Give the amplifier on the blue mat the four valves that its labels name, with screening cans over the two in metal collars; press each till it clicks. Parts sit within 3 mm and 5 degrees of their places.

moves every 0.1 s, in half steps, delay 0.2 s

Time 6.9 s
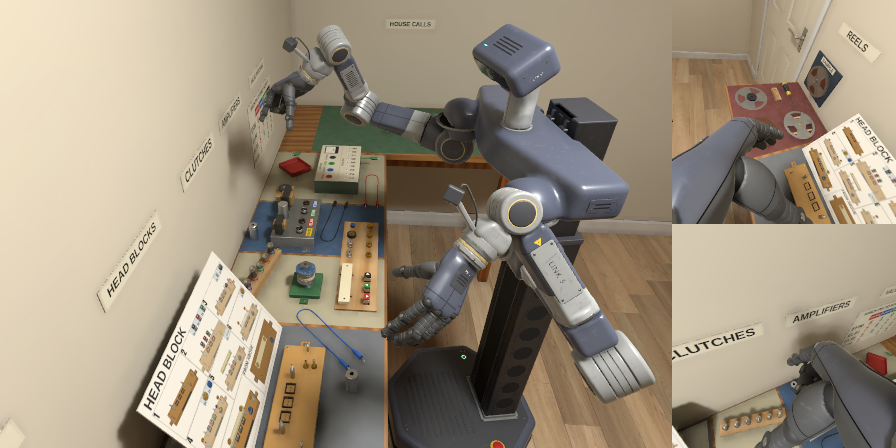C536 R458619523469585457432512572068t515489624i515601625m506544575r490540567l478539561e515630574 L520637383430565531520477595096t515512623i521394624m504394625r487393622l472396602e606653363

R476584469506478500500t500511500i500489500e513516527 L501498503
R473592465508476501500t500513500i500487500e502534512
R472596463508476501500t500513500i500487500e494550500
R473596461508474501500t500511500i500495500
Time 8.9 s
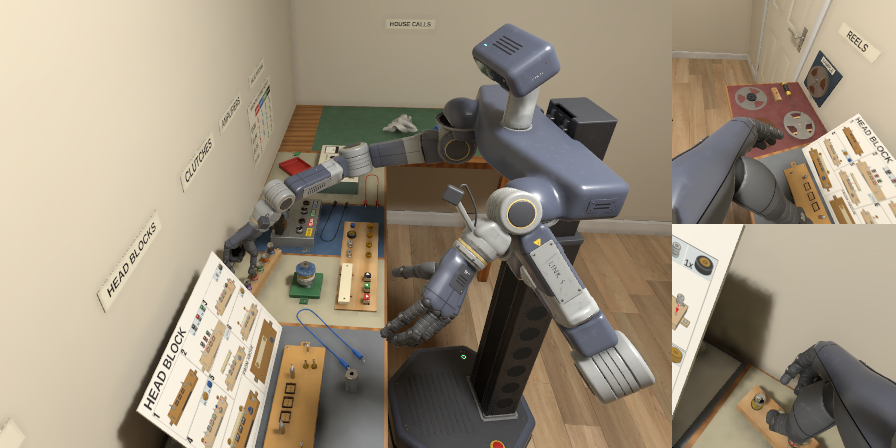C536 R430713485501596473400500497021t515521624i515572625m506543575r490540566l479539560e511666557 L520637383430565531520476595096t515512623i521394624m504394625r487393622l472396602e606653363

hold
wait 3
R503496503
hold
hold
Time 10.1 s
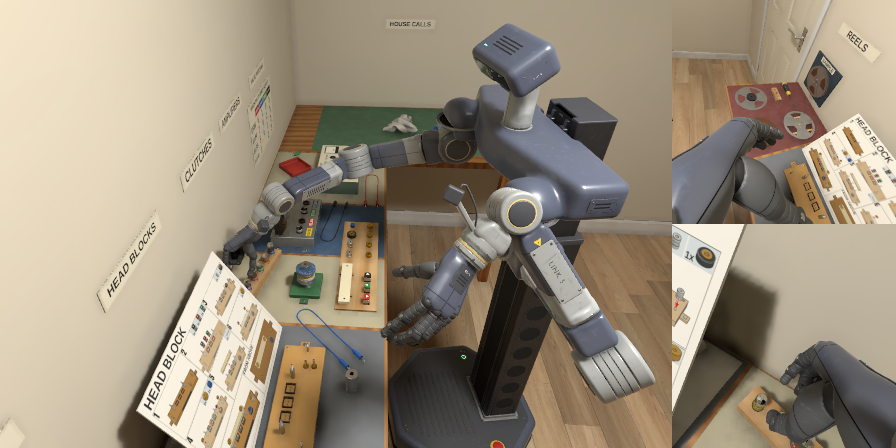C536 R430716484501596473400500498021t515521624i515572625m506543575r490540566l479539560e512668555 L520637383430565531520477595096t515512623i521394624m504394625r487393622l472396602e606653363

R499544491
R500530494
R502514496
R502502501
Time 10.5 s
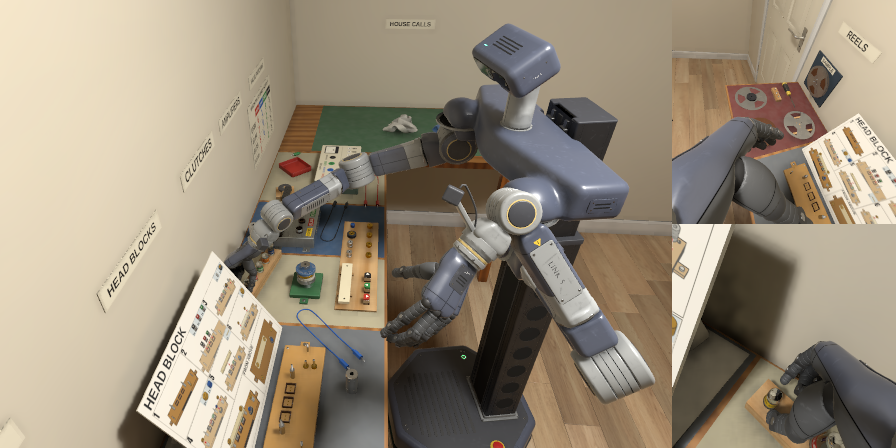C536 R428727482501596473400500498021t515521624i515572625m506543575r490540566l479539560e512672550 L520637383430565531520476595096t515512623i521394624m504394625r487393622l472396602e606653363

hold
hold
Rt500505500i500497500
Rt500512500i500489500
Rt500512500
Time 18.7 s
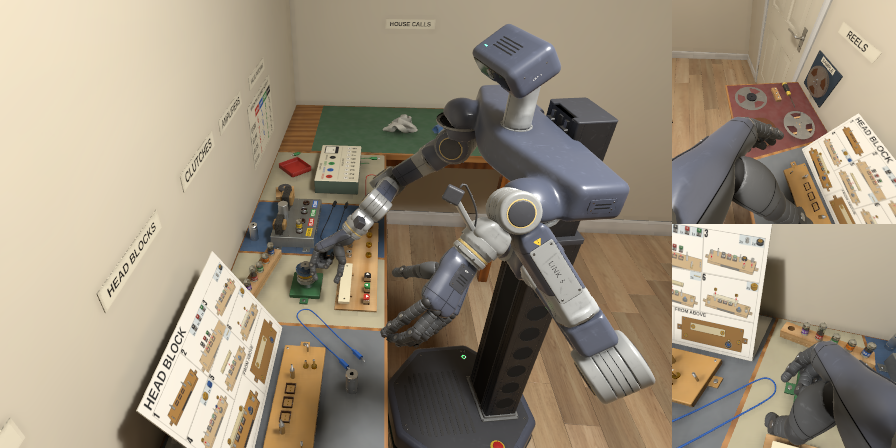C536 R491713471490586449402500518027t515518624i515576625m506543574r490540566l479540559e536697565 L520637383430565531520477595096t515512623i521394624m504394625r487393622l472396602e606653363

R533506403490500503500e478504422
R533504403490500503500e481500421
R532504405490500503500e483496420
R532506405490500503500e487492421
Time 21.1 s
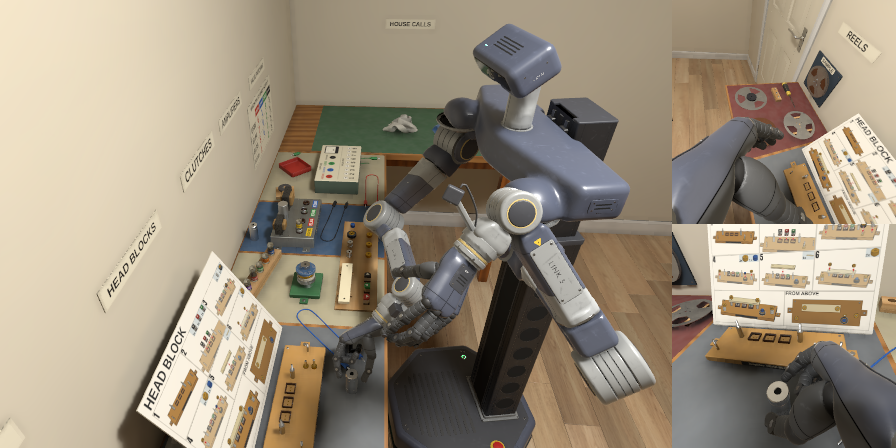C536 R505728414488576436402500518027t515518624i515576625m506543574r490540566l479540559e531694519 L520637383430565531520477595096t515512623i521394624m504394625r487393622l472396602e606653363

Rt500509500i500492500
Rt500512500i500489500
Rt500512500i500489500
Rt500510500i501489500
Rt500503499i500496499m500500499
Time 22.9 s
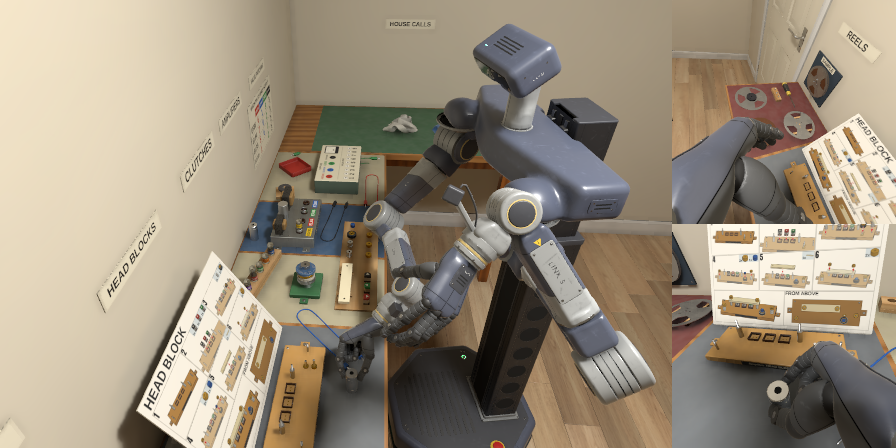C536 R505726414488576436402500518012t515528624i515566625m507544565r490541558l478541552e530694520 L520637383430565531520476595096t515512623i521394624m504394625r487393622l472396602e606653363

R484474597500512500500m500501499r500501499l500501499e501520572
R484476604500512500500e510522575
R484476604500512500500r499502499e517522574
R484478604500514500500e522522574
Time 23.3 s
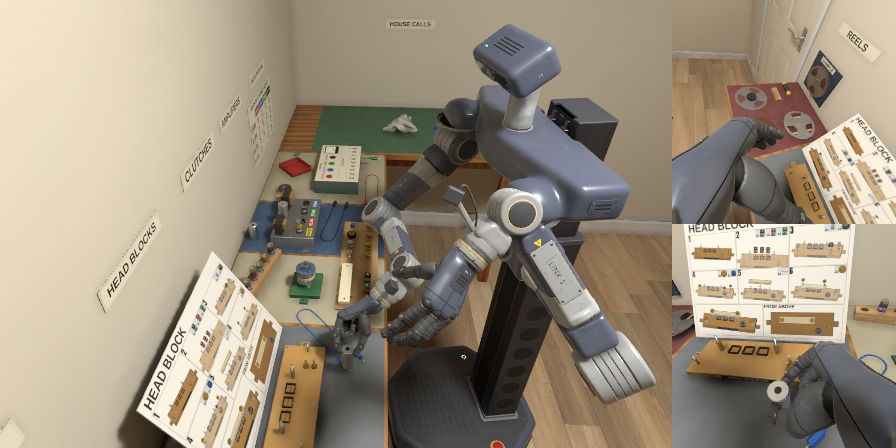C536 R502719431483576437403500526012t515528624i515566625m507545563r490542556l478541551e531698534 L520637383430565531520476595096t515512623i521394624m504394625r487393622l472396602e606653363

R484478604500514500500e527518572
R482478603502514501500e532516569
R481478605502514501500e537512569
R483478605500514500500e539510568
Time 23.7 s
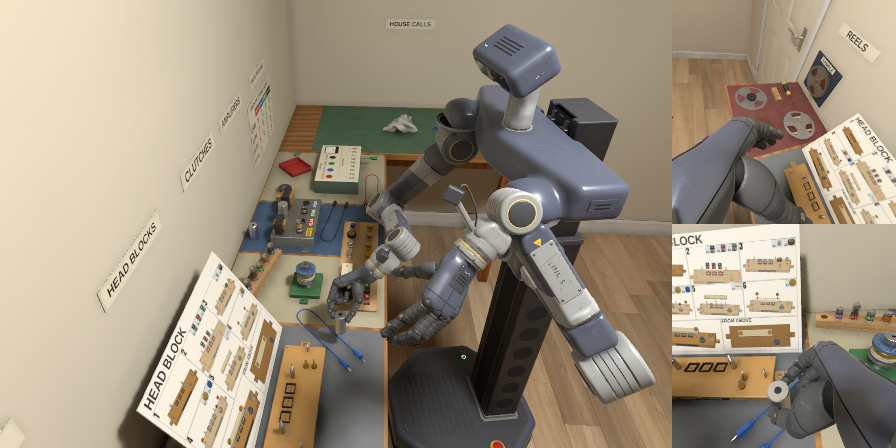C536 R497714453477576439406500535013t515528624i515566625m507545563r489543556l478542551e537702550 L520637383430565531520476595096t515512623i521394624m504394625r487393622l472396602e606653363

R484476604500514500500e540506566
R484476604500512500500e541502564
R482478603500512500500e542498562
R482478603500514500500e540494560
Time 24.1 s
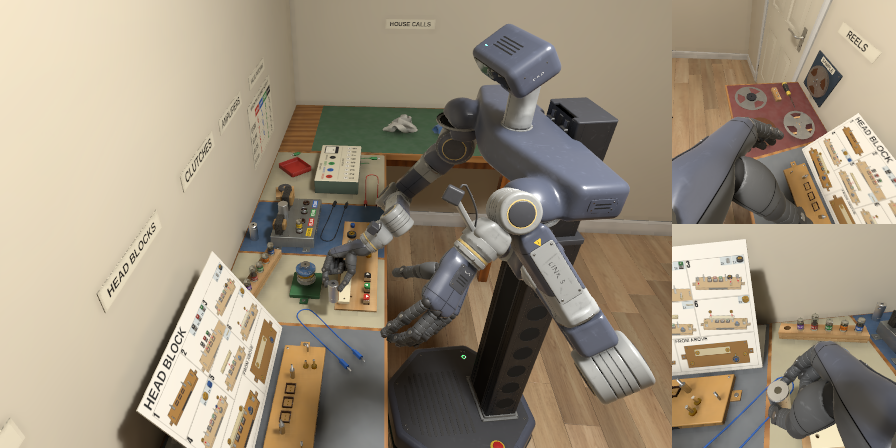C536 R493708479470576442411500546013t515528624i515566625m507545563r489543556l478542551e546704565 L520637383430565531520476595096t515512623i521394624m504394625r487393622l472396602e606653363

R484476604502514501500e541488558
R484476604502514501500e544484557
R482478603501514498500e545482555
R482478603501514498500e544482550
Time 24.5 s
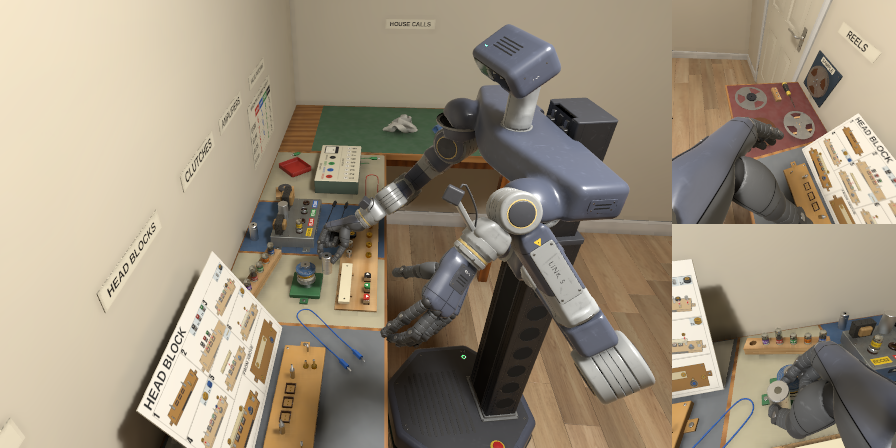C536 R489704498465576445415499553013t515528624i515566625m507545563r489543556l478542551e556701579 L520637383430565531520476595096t515512623i521394624m504394625r487393622l472396602e606653363

R484476604500514500500e548480548
R484476604500514500500e548478546
R482476603500514500500e546476540
R482476603502512501500e544476535
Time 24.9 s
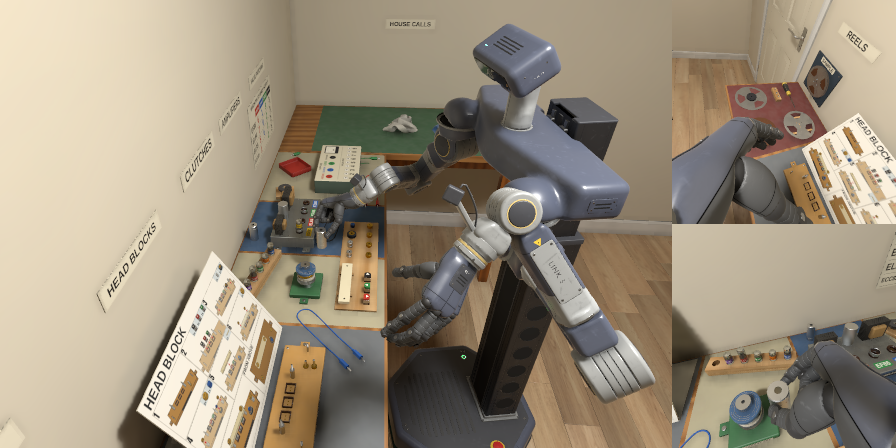C536 R485699521460576449421500562013t515528624i515566625m507545563r489543556l478542551e567697589 L520637383430565531520476595096t515512623i521394624m504394625r487393622l472396602e606653363

R480480602502512501500e540478529
R472486601500514500500e532480526
R459504585500512500500e517486516
R445526562500508500500e497496503
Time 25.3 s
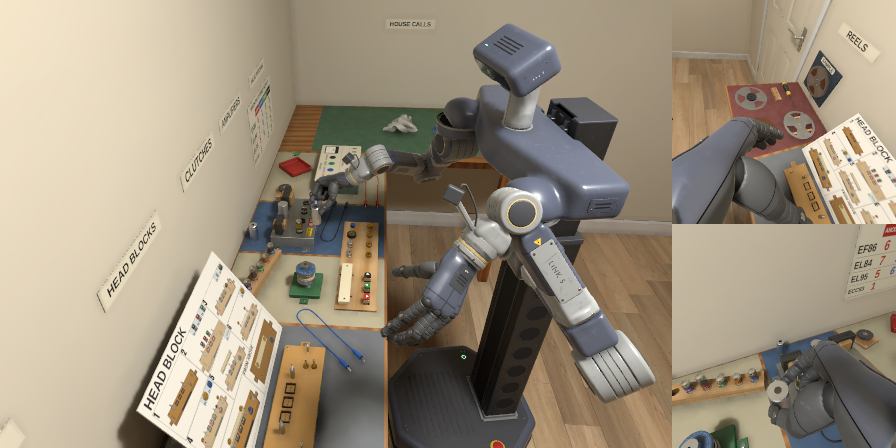C536 R480695543455576453428500569013t515528624i515566625m507545563r489543556l478542551e575692596 L520637383430565531520477595096t515512623i521394624m504394625r487393622l472396602e606653363

R443538535e484502498
R455534516e483506495
R474522505501502503500e487506495
Re495504496
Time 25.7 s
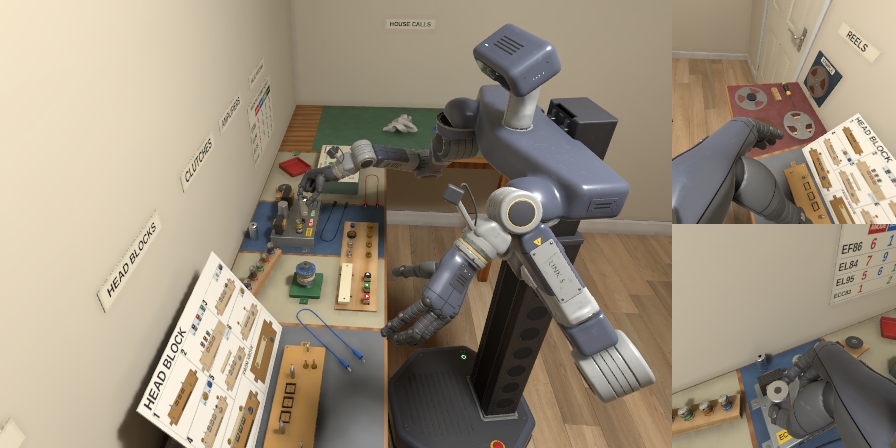C536 R468700555454576455431500572013t515528624i515566625m507545563r489543556l478542551e573691596 L520637383430565531520477595096t515512623i521394624m504394625r487393622l472396602e606653363

hold
R502498501500500500500
R502500501
hold
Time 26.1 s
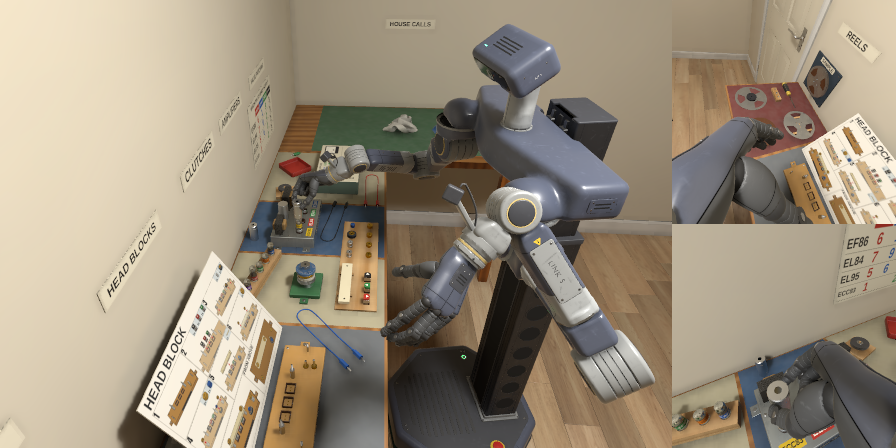C536 R466702555452576456431499573013t515528624i515566625m507545563r489543556l478542551e572692596 L520636383430565531520477595096t515512623i521394624m504394625r487393622l472396602e606653363

hold
R502506501
R501516498
R500526500
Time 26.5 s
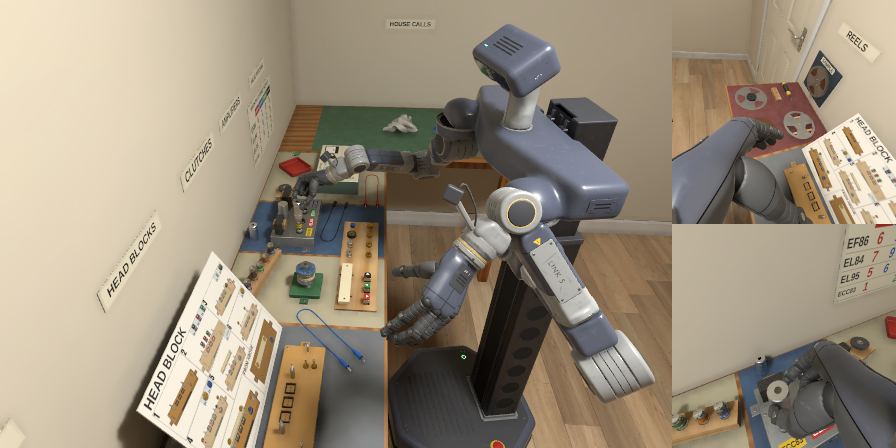C536 R466703555453576456431499573013t515528624i515566625m507545563r489543556l478542551e573692596 L520637383430565531520477595096t515512623i521394624m504394625r487393622l472396602e606653363

R502532501
R504536502498500499500
R502536501
R502530501
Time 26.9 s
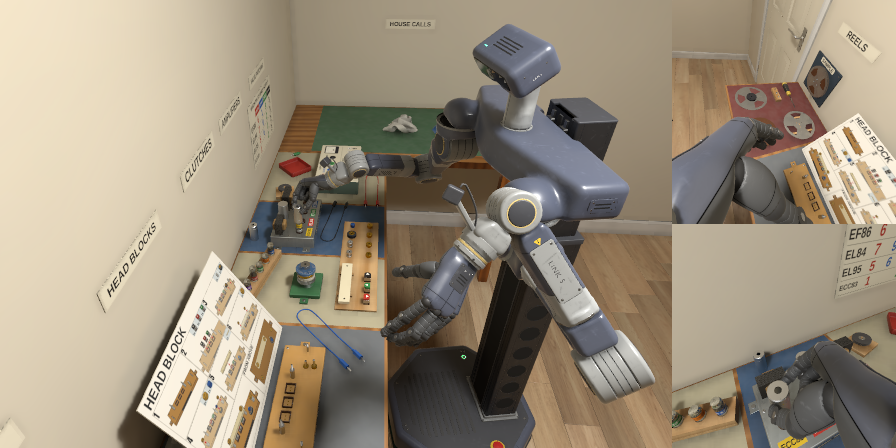C536 R466710555453576456431500573013t515528624i515566625m507545563r489543556l478542551e576695593 L520637383430565531520477595096t515512623i521394624m504394625r487393622l472396602e606653363

R503524499e509506493
R502522501e508504497
R502518501e506504496
R502510501
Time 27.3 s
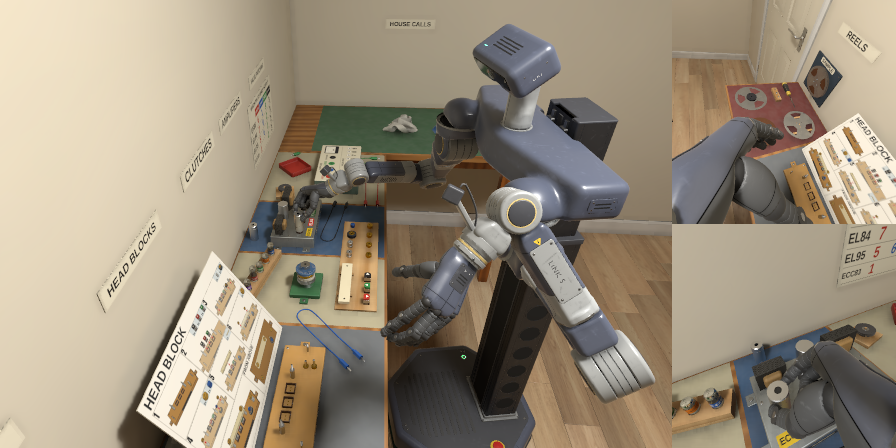C536 R466715555453576455431500573013t515528624i515566625m507545563r489543556l478542551e578697591 L520636383430565531520477595096t515512623i521394624m504394625r487393622l472396602e606653363

hold
hold
Rt501511497i502489497
Rt500504499i500496499
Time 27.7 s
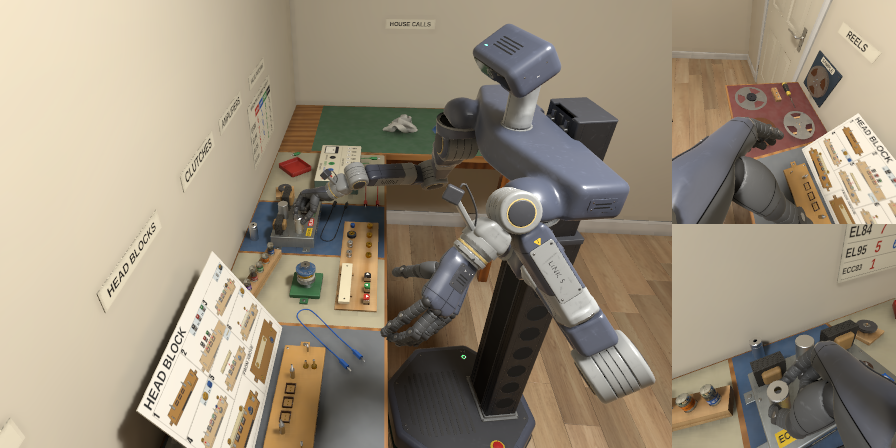C536 R466717555453576455431500573013t515528624i515566625m507545563r489543556l478542551e578698590 L520637383430565531520477595096t515512623i521394624m504394625r487393622l472396602e606653363

Rt500499500i500501500
Rt500498500i500502500
Rt500497500i500503500
Rt500496500i500504500
Rt500492500i500507500m500499505r500498504l501498504
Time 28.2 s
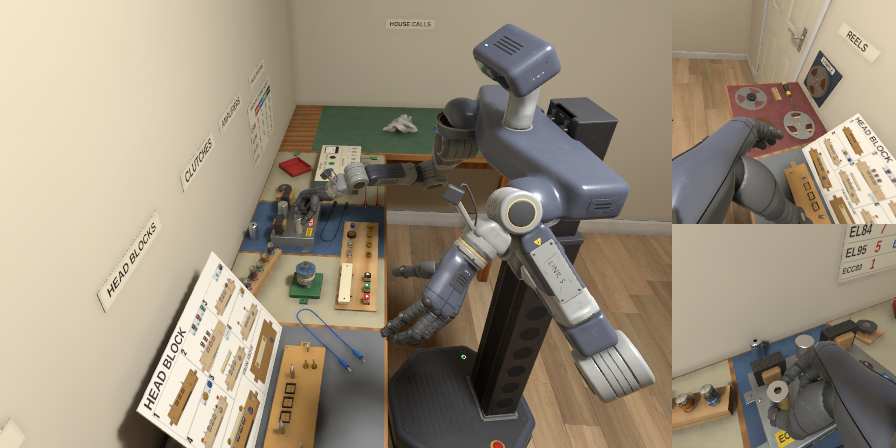C536 R466717555453576455431500573016t515525624i515568625m507545563r489543556l478542551e578698590 L520637383430565531520477595096t515512623i521394624m504394625r487393622l472396602e606653363

Rm500499506r500499503l500499503
Rm500500506r500498506l501498506
Rm499500506l500500503
R502498501m499500505r500500504l500500503
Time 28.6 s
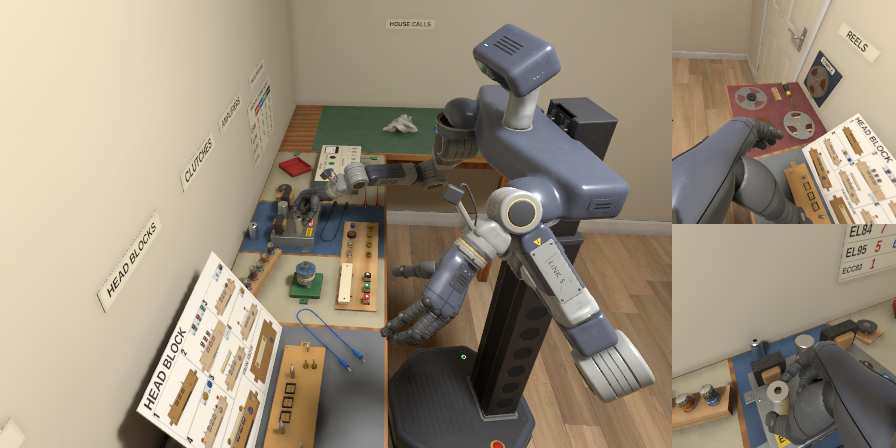C536 R466717555453576455431500573027t515518624i515575625m507544569r490542560l478540555e578698590 L520637383430565531520477595096t515512623i521394624m504394625r487393622l472396602e606653363

R502496501r500500502l500500502
R502492501m500500502r500500502
R502480501r500500502l501500501
R503468499r500500502l501500501
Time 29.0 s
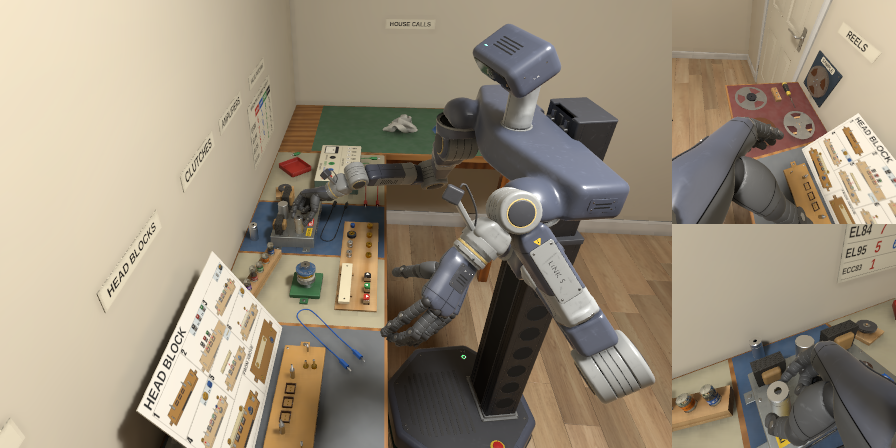C536 R466717555453576455431500573027t515518624i515576625m506544573r490541564l478540558e578697590 L520637383430565531520477595096t515512623i521394624m504394625r487393622l472396602e606653363

R512470487
R522478479r500499501
R524490478l500499501
R521500480e510506496
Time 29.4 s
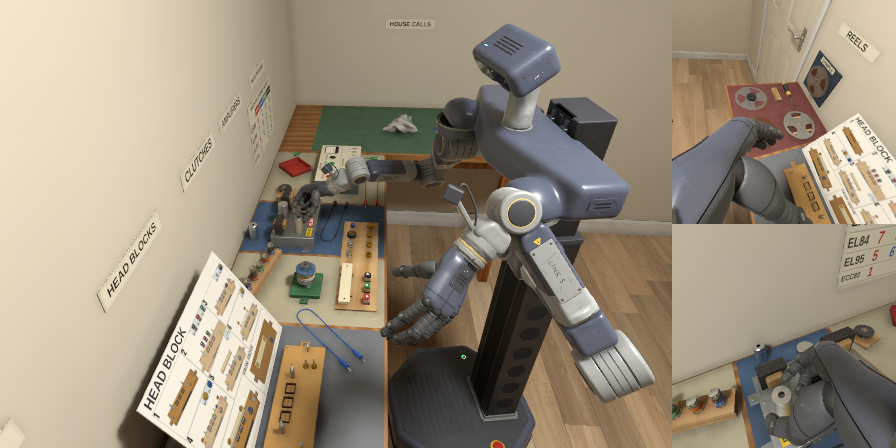C536 R468711553453576455431500573027t515518624i515576625m506544574r490541566l479540559e577697591 L520637383430565531520477595096t515512623i521394624m504394625r487393622l472396602e606653363

R513508490
R507514499
R504518500
R505520498
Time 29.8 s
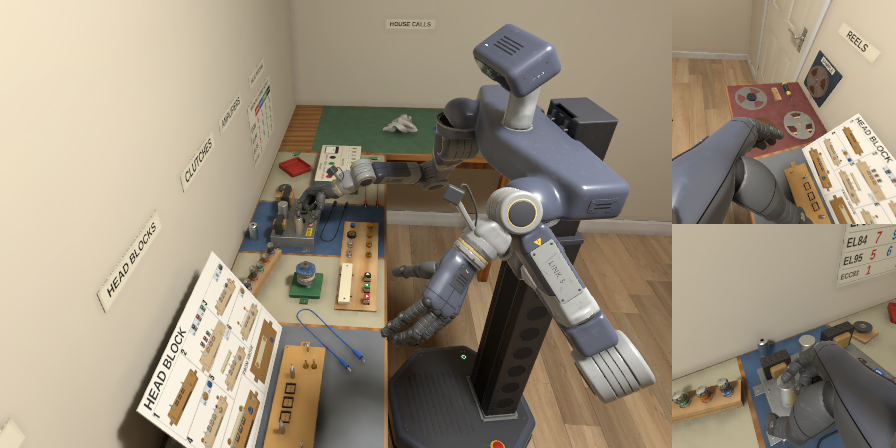C536 R471713550452576455431500573027t515518624i515575625m506544574r490540566l478539560e579698589 L520637383430565531520477595096t515512623i521394624m504394625r487393622l472396602e606653363

R506526496i499501500
R504532495
hold
R501528498
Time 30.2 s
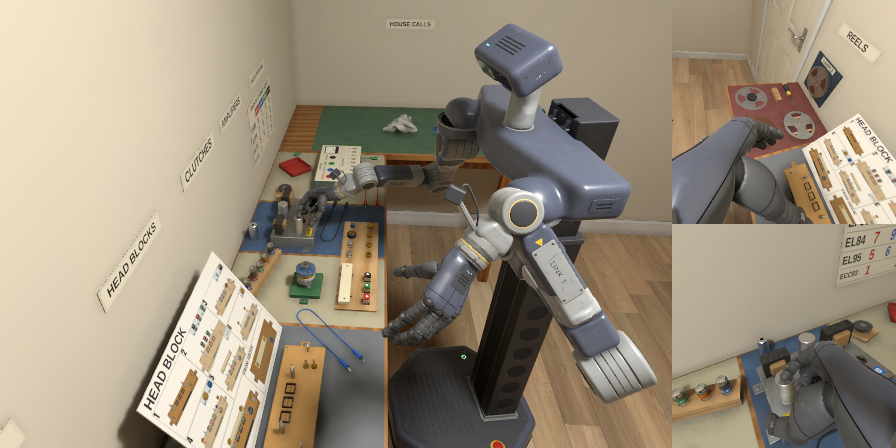C536 R472714549450575456432497573028t515518624i518578625m506544574r490540566l478539560e582700587 L521636383430565531520476595096t515512623i521394624m504394625r487393622l472396602e606653363

R501528498497500492500i497497500
hold
R498526499i496496501
hold
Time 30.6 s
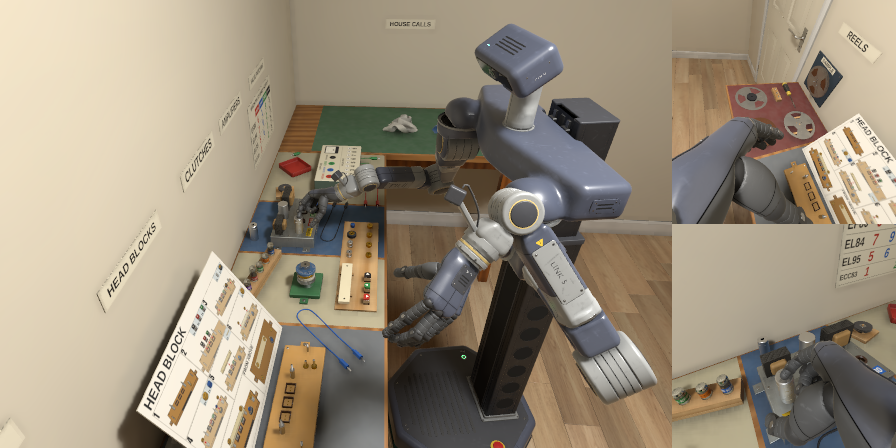C536 R472714549450575457432496573029t515517624i518578625m506544574r490540566l478539560e583700587 L521637383430565531520476595096t515512623i521394624m504394625r487393622l472396602e606653363

R498528499i495496500
R500532500i495496500
R500536500
Ri494496499
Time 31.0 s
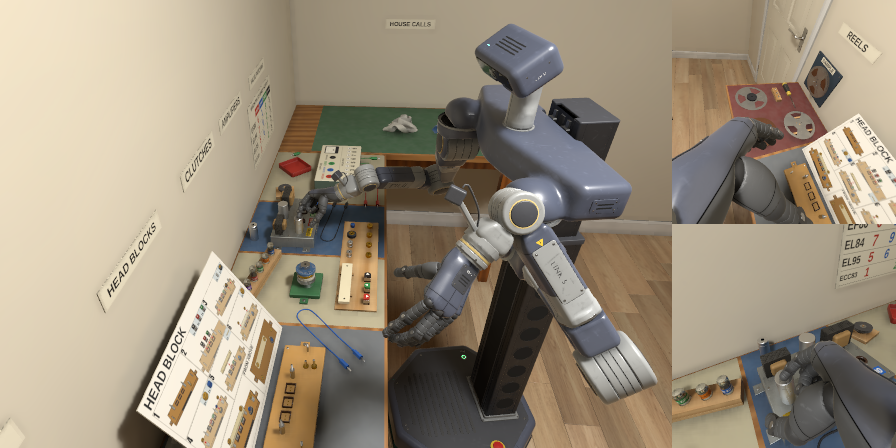C536 R472714550449574457432496573028t515517624i517577626m506544574r490540566l478539560e583700587 L521636383430565531520476595096t515512623i521394624m504394625r487393622l472396602e606653363

R498536495
Ri494495499
Ri494495499
Ri494494499
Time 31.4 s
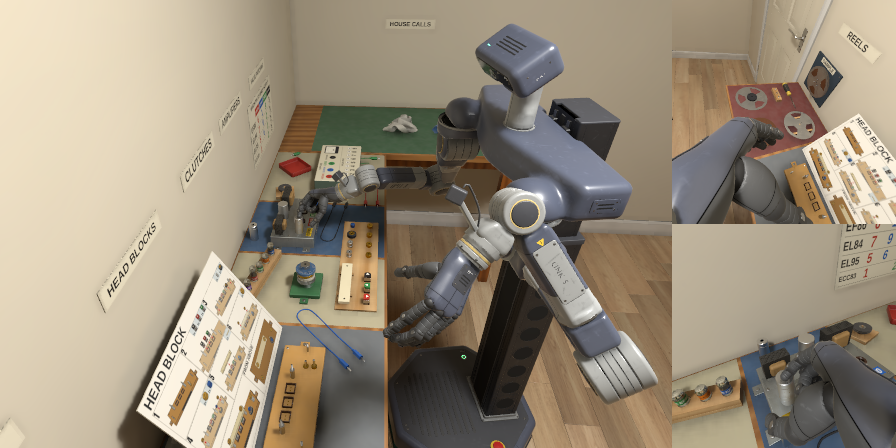C536 R472713550448574457432495573028t515517624i516577625m506544574r490540566l478539560e583701587 L521636383430565531520476595096t515512623i521394624m504394625r487393622l472396602e606653363

hold
R501534498t500504500i497494500
R501516498i499495500
R500498500e478486517
R500486500i499495500
R501478498t500503500i500495500l501500499
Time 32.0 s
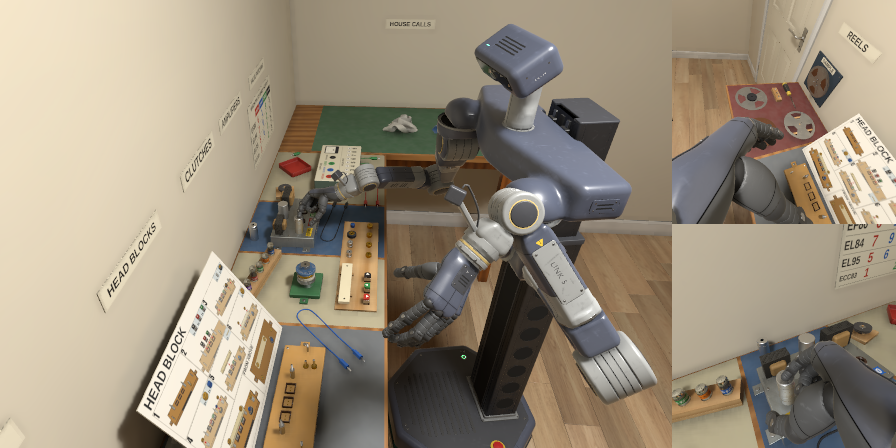C536 R472713550451575456432498573025t515521624i515577625m506544574r490540566l478539560e581700588 L520637383430565531520476595096t515512623i521394624m504394625r487393622l472396602e606653363

R495474487t501509499i502491499m500500497r500500497l501501498
R483476472500502500500t501515497i502487497l501500497
R463492448500504500500t500497500i500501500m500500501r500500501l500500501e426504485
R446510426500506500500m500500502e406506470
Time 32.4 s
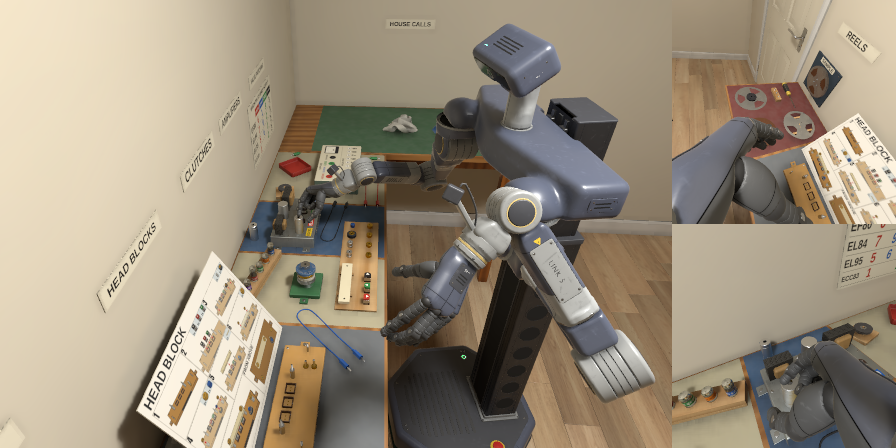C536 R470708546452576456432500573011t516529623i516566624m506544572r490540564l479539558e575699589 L521636383430565530520477595096t515512623i521394624m504394625r487393622l472396602e606653363

R440518415500506500500m500500502e402502460
R440520413500506500500m500500501e404496454
R442518414500506500500e406490451
R443518412500506500500e408484445
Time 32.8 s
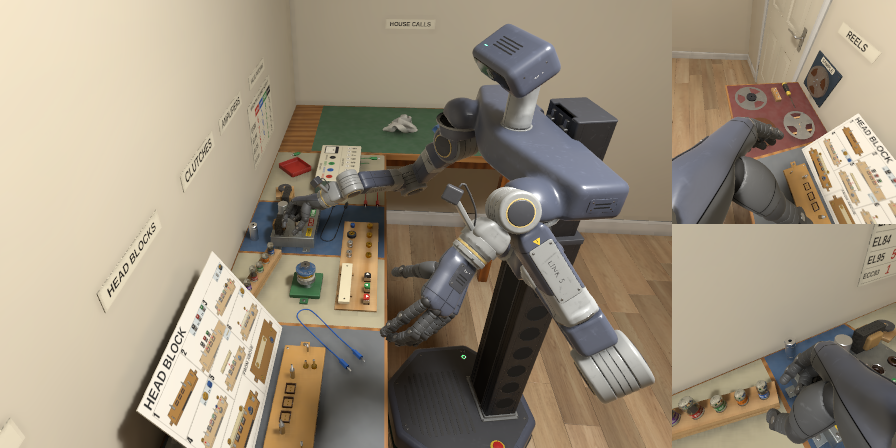C536 R457712529451576458435500576021t515522624i516572625m506544574r490540566l478539560e554699581 L520637383430565531520477595096t515512623i521394624m504394625r487393622l472396602e606653363

R441516411500504500500e413478438
R442518416500504500500e422476436
R449526429499504502500e440480441
R457532446
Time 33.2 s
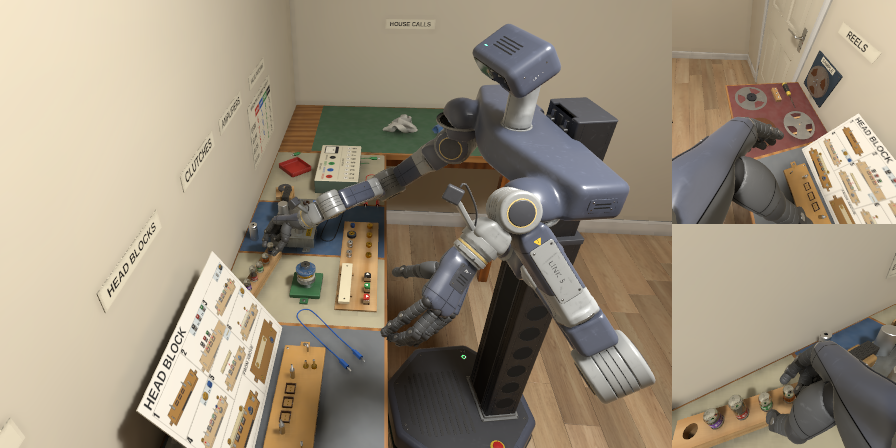C536 R443716510450577460438501579022t515521624i516572625m506544574r490540566l478539560e535694568 L520636383430565530520477595096t515512623i521394624m504394625r487393622l472396602e606653363

R470530468
R483526484500500500500
R493514495
hold
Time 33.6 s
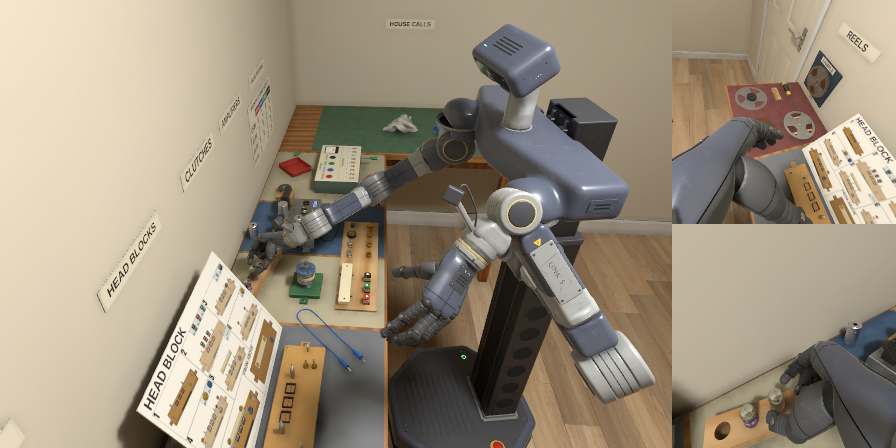C536 R435723501449577461439500579022t515521624i516572625m506544574r490540566l478539560e528692560 L520637383430565531520477595096t515512623i521394624m504394625r487393622l472396602e606653363

hold
Rt500504500i499496500
R501500503t500511500i500489500
Rt500511500i500488500
Rt500510500i500494500
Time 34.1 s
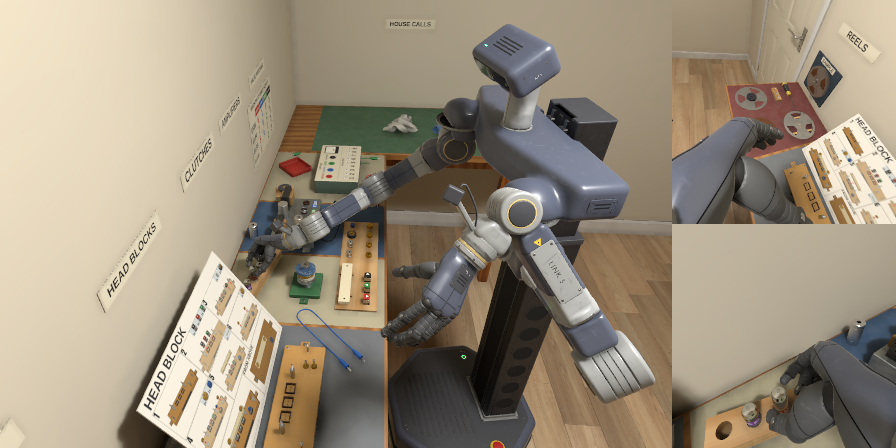C536 R435723501449577461439500579016t515525624i515568626m506544574r490540566l478539560e528692560 L520637383430565531520476595096t515512623i521394624m504394625r487393622l472396602e606653363

Rt500498500
Rt501509497i502487496m500500499r500500498l500500499
Rt502522492i504475490m500500497r500500497l501500497
Rt504532486i506469484
